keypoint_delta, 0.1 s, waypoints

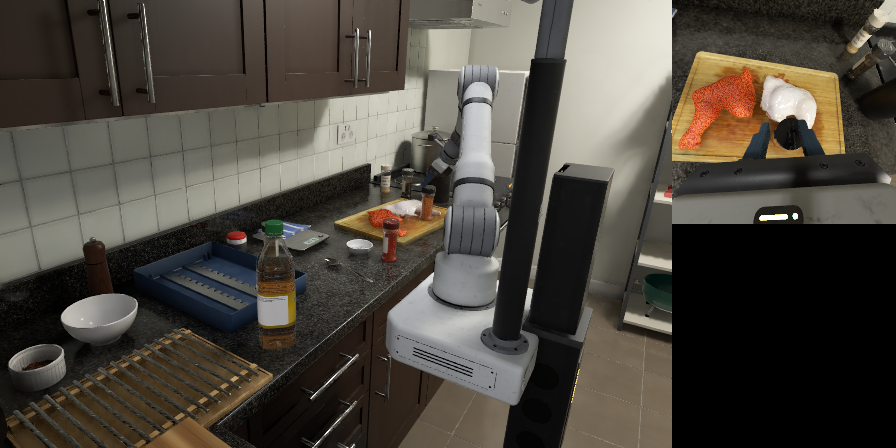R 342 415 1673, -40 79 47, 54 -21 82, 40. Base. Camera 1498, 1 33 94, 100 -2 0

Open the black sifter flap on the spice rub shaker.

R501514502501501499499500500 B500500500
